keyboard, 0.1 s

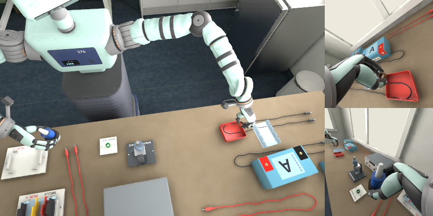R -375 628 211, 50 79 36, 59 0 -81, 37, tips 13 14 105, 18 63 106, 3 64 106. L 371 744 313, 0 100 0, -72 0 70, 16, tips 13 -24 104, 18 -52 106, 3 -51 104. Base. Camera 875, 2 89 46, 100 -3 0

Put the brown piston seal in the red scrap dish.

R> x15 L> x15 thumb 0 -1 -1
